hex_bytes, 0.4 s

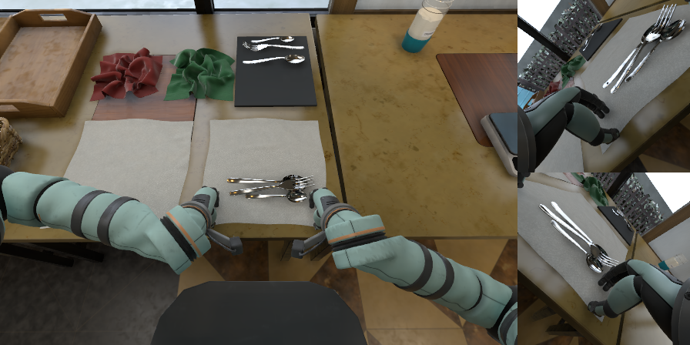R 123 529 174, 0 100 0, -1 0 100, 30, tips 13 17 104, 18 61 105, 3 60 105. L -99 529 177, 0 100 0, 1 0 -100, 30, tips 13 -18 104, 18 -60 105, 4 -61 105. Base. Head 0 52. Camera 543, 0 89 46, 100 0 0

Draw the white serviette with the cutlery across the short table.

8007FF8128008008009FC80080080080080080080080080080C8018128008008009F6800800800800800800800800800800800800800800
